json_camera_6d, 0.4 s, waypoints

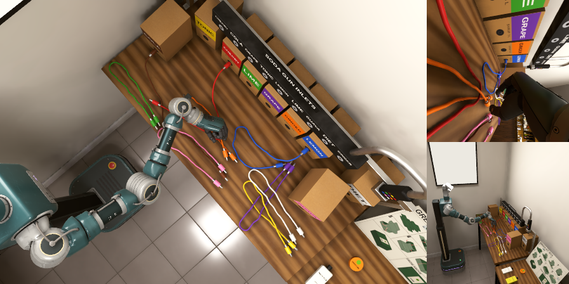R 24 -13 1288, 23 74 63, 97 -19 -13, 15, tips 15 26 125, 15 68 126, 7 43 74, -10 40 66, -22 39 59. Base. Camera 1338, 1 -9 -100
{"arm": {"position": [0.024, -0.013, 1.288], "rotation": [-0.021, -0.645, 0.764, 0.973, -0.189, -0.132], "gripper": 0.015, "thumb": [0.015, 0.026, 0.125], "index": [0.015, 0.068, 0.126], "middle": [0.007, 0.043, 0.074], "ring": [-0.010, 0.040, 0.066], "little": [-0.022, 0.039, 0.059]}, "base": [0.000, 0.000, 0.000]}

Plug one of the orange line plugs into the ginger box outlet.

{"arm": {"position": [0.044, 0.035, 1.312], "rotation": [-0.125, -0.706, 0.697, 0.949, -0.289, -0.123], "gripper": 0.016, "thumb": [0.016, 0.026, 0.125], "index": [0.015, 0.068, 0.126], "middle": [0.007, 0.044, 0.074], "ring": [-0.010, 0.040, 0.066], "little": [-0.021, 0.039, 0.059]}, "base": [0.000, 0.000, 0.000]}
